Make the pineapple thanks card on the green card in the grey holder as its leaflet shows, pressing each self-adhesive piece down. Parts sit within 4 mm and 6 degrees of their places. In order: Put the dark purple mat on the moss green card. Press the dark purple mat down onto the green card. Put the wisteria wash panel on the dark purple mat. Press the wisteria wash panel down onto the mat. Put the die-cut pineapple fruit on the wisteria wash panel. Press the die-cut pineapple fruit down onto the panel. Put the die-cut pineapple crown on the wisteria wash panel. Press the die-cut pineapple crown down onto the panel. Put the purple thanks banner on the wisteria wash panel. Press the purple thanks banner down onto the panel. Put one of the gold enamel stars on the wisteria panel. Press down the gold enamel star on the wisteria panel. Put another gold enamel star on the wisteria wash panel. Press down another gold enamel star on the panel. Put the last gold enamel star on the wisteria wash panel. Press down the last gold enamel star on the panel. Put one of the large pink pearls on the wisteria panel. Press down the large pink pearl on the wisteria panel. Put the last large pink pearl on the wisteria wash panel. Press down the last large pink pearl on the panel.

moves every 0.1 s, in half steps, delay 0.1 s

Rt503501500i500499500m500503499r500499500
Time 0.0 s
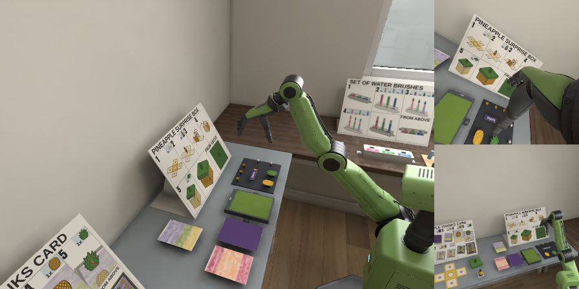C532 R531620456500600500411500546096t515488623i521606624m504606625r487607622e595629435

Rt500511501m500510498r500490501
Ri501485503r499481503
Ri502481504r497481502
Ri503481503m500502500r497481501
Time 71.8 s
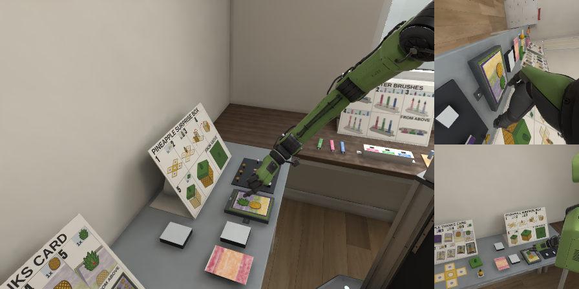C532 R527666444433570523471503404059t515497624i516599625m506544574r490540566e612575465

R525496589497500489500i500499500
R525502584496502492500
R522506573495506496500
R516508552494506500500
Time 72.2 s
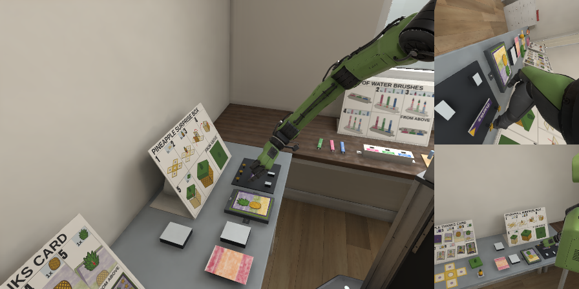C532 R532665462438576520472502404058t515497624i515596625m506544574r490540566e609567471

R511510531495506503500
R506508515495504503500
hold
R500502500500502500500
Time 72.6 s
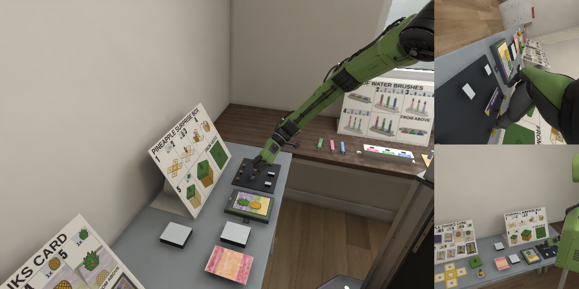C532 R535666469439577519468498405058t515497624i515596625m506544574r490540566e609570469

hold
hold
R500506500501500503500
R502512501503500505500
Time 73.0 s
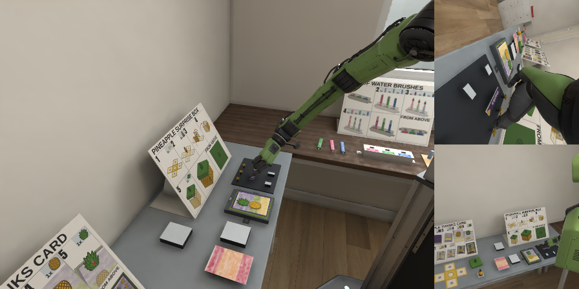C532 R535667470439577519467498405058t515497624i515596625m506544574r490540566e609570469

R504522501503502509500
R504528499504502512500
R504528499506502513500
R503524499504500512500
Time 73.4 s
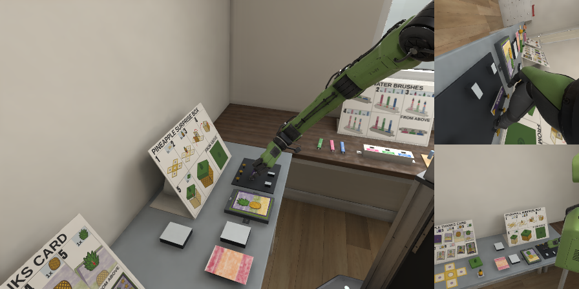C532 R536670470435573521467498406058t515497624i515596625m506544574r490540566e610576465

R503518499503500509500
R501512498
R500506500
R500502500500500500500
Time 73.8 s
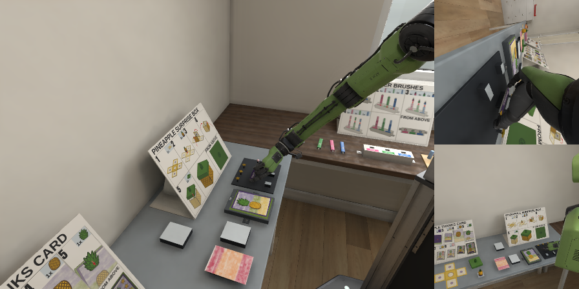C532 R536674470430567524467498406058t515497624i515596625m506544574r490540566e610581460

hold
hold
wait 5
Rt500509500i500491500
Rt500513500i500487500
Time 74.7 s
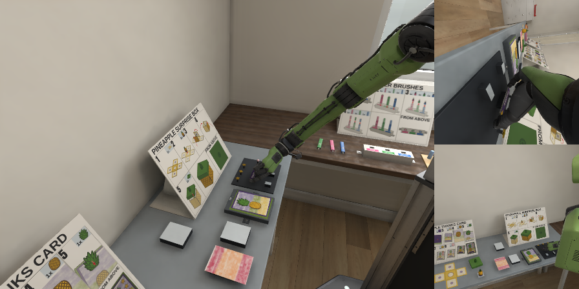C532 R536675470430567523467498406058t515497624i515596625m506544574r490540566e610581461

Rt500509500i500493500
Rt500502501i500497501m500500499r500500499
Rt500502501i500497501m500500497r500500497
Rt500506500i500493500
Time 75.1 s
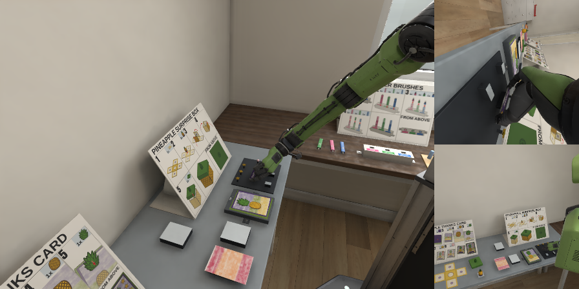C532 R536675470430567523467498406047t515505624i515589625m506544574r490540566e610581461

R498496499m500500497r500500497
R498490499499500496500m500500497r500500497
R499482497500498494500m500500497
R502476494499496491500m500500497r500501497
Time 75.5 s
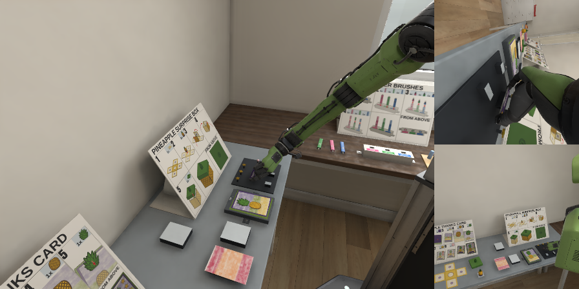C532 R536674470431568523467498406046t515505624i515588625m506544570r490540562e610580462

R503472480499494489500
R504468457498492487500
R508470433496490486500
R509476417496490488500
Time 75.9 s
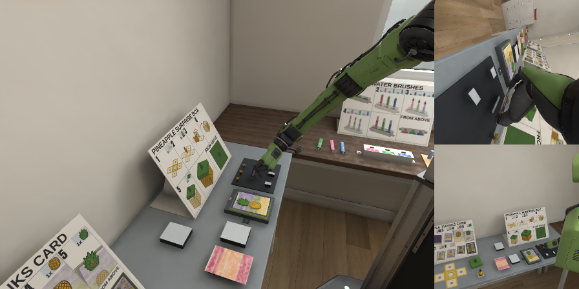C532 R536669465435574520471500404046t515505624i515588625m507544567r490541559e611572468

R510484406496494492500
R511490403495498496500
R512496401496502501500
R512500401495506503500
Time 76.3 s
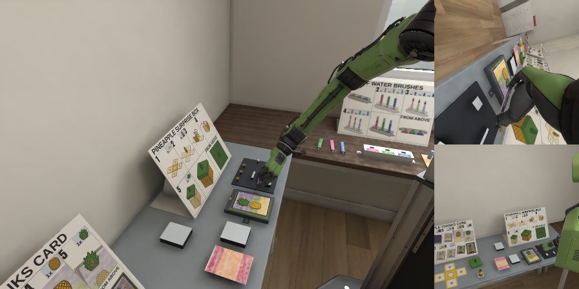C532 R538665447439578515475499403046t515505624i515588625m507544567r490541559e614568470

R511504409497508503500
R510508421499510504500
R507512441501508503500
R504514461504506501500
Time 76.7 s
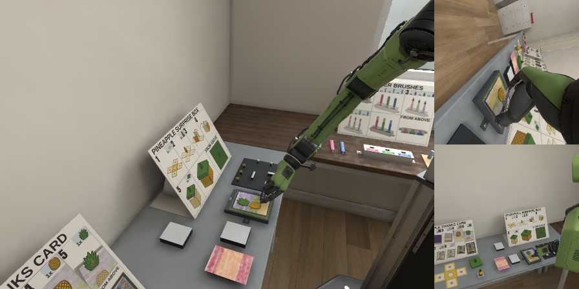C532 R540666428438577517469497405046t515505624i515588625m507544567r490541559e622576464

R503516480504504501500
R501518492503502503500
R502518501
R502514501501500503500
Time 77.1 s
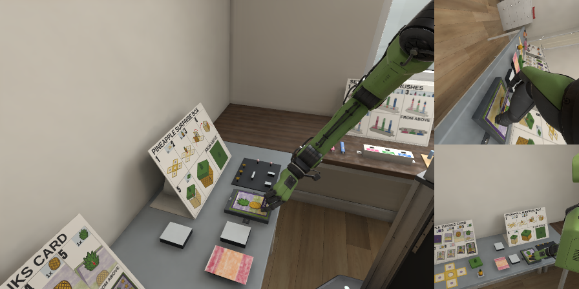C532 R540669423438575521466498406046t515505624i515588625m507544567r490541559e625582458

R500508500
hold
hold
hold
